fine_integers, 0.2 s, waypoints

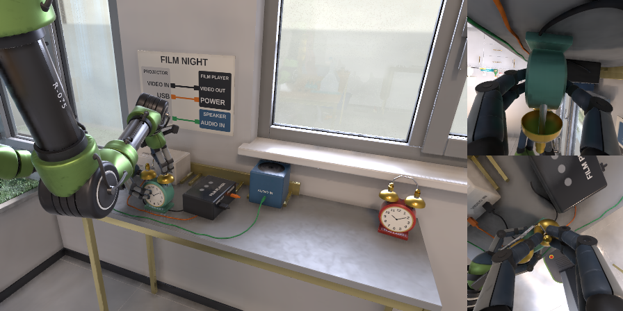R 547 11 155, 23 -9 -97, -34 -94 0, 6, tips 0 -12 145, 12 10 145, -12 13 146. L 537 64 66, 16 -90 -41, 98 17 0, 44, tips 0 31 145, 12 -30 146, -12 -30 146. Base. Camera -94 -657 578, 78 49 -38, 54 -84 2
54711,1104,15524,30249,-5307,3802,585,0,-1161,14462,1152,982,14541,-1151,1285,14619,53697,6352,6581,13593,16173,-8718,4360,0,3061,14484,1151,-3009,14571,-1152,-3009,14567,0,0,0

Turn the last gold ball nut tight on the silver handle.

54573,968,15560,31123,163,4045,847,0,-1295,14448,1152,1137,14542,-1151,1397,14602,53588,6383,6109,13614,16250,-8700,2903,0,416,13655,1151,-628,13798,-1151,-641,13807,-2,-6,3
